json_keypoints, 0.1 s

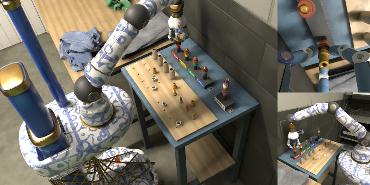R 596 212 105, 0 0 -100, -64 77 0, 24, tips 0 -20 147, 17 10 147, -18 10 146. Base. Camera 1 -877 1101, 19 65 -74, 89 -43 -14
{"arm": {"points": [596.1, 211.7, 224.7, 610.1, 195.2, 104.6, 581.7, 228.9, 104.8], "thumb": [0.0, -19.7, 146.9], "index": [17.2, 10.2, 146.8], "middle": [-17.5, 10.3, 146.4]}, "base": [0.0, 0.0, 0.000]}

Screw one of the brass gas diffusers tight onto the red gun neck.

{"arm": {"points": [596.4, 211.9, 224.4, 616.7, 205.1, 104.3, 575.3, 219.2, 104.5], "thumb": [0.0, -19.9, 147.0], "index": [17.1, 10.2, 146.8], "middle": [-17.6, 10.4, 146.3]}}
